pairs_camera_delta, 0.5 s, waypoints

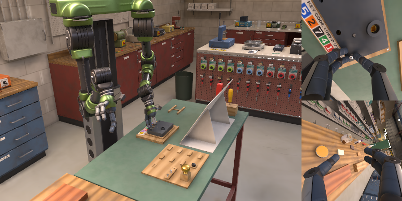R -176 93 1111, 6 70 -72, -40 -64 -66, 60, tips 0 -39 145, 12 38 146, -12 38 146. L 3 170 1786, 3 93 38, 50 31 -81, 9, tips 0 12 145, 12 -17 146, -12 -12 147. Base. Camera 1760, -3 -93 -38

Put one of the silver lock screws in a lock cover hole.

R: position x=+0 y=+0 z=+0 grip=+1 thumb thumb_x=+0 thumb_y=-1 thumb_z=+0 index index_x=+0 index_y=+0 index_z=+0 middle middle_x=+0 middle_y=+1 middle_z=+1 | L: position x=+0 y=+0 z=+0 grip=+3 thumb thumb_x=+0 thumb_y=+2 thumb_z=+0 index index_x=+0 index_y=+0 index_z=+1 middle middle_x=+0 middle_y=-1 middle_z=+0
